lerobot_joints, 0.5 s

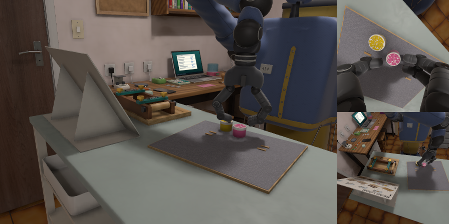R joints 127 6 -112 110 -60 29 71, 613 142 52, 0 0 -100, -56 83 0, 46, tips 0 -35 158, 15 33 160, -15 34 160. Torso joints 453. Base. Camera 1281 591 319, -62 -73 -29, -76 64 0
{"j1.pos": 127.4, "j2.pos": 5.9, "j3.pos": -112.4, "j4.pos": 110.2, "j5.pos": -60.3, "j6.pos": 28.6, "j7.pos": 70.7, "grip.pos": 30, "thumb_x.pos": 0.0, "thumb_y.pos": -34.6, "thumb_z.pos": 158.3, "index_x.pos": 15.2, "index_y.pos": 33.3, "index_z.pos": 160.3, "middle_x.pos": -15.2, "middle_y.pos": 33.6, "middle_z.pos": 160.0, "t1.pos": 452.7, "forward.pos": 0.0, "left.pos": 0.0, "turn_left.pos": 0.0}

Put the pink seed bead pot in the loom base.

{"j1.pos": 125.7, "j2.pos": 5.7, "j3.pos": -113.0, "j4.pos": 110.6, "j5.pos": -59.9, "j6.pos": 26.5, "j7.pos": 71.1, "grip.pos": 30, "thumb_x.pos": 0.0, "thumb_y.pos": -34.8, "thumb_z.pos": 158.4, "index_x.pos": 15.2, "index_y.pos": 33.4, "index_z.pos": 160.2, "middle_x.pos": -15.2, "middle_y.pos": 33.7, "middle_z.pos": 159.9, "t1.pos": 452.8, "forward.pos": 0.0, "left.pos": 0.0, "turn_left.pos": 0.0}
